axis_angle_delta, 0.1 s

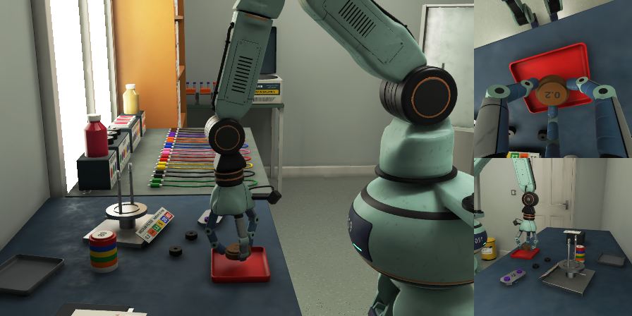R 363 32 46, -10 -2 -99, 71 69 -9, 50, tips 0 -34 146, 28 16 146, -28 16 146. Base. Camera 416 1029 516, -5 -96 -26, -100 5 0

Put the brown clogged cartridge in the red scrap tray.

position: -0.2 0.2 -1.7; rotation: 0.98 -0.19 0.02 0.2; gripper: 3.5; thumb: 0.0 1.3 -0.4; index: -1.5 -1.0 -0.6; middle: 1.6 -1.1 -0.6
base: 0.0 0.0 0.0
